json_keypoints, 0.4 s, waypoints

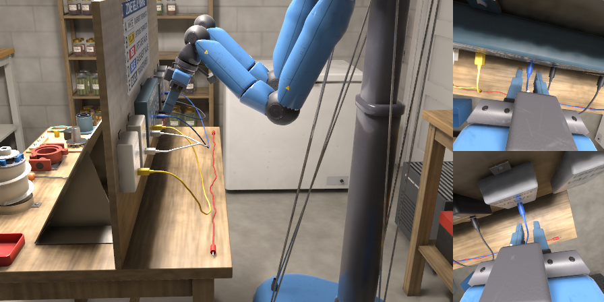R 505 -302 226, 39 -5 -92, -10 -99 1, 22. L 526 10 222, 41 1 -91, 3 -100 0, 27. Base. Camera 385 1402 601, -2 -94 -35, -100 2 1
{"right": {"points": [458.8, -296.4, 336.6, 507.6, -281.0, 226.0, 503.2, -323.0, 226.3]}, "left": {"points": [476.7, 9.4, 331.4, 526.4, -12.9, 222.0, 525.1, 33.6, 221.8]}, "base": [0.0, 0.0, 0.000]}

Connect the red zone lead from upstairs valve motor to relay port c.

{"right": {"points": [384.7, -307.3, 292.9, 446.1, -314.3, 187.9, 425.0, -350.7, 186.4]}, "left": {"points": [413.9, 11.6, 330.7, 474.5, 0.3, 225.2, 465.4, 45.9, 225.3]}, "base": [0.1, 0.0, 0.000]}
